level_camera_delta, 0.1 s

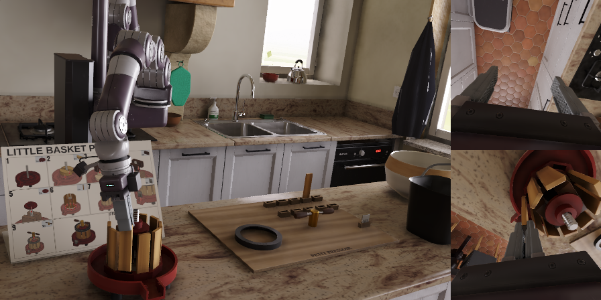R -180 442 946, 21 98 -1, 9 -1 100, 8. L -410 268 2071, 0 100 0, -50 0 86, 94. Base. Camera 623, 2 26 97, 100 -10 0

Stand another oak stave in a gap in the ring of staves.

R501501505500500500492 B500500500
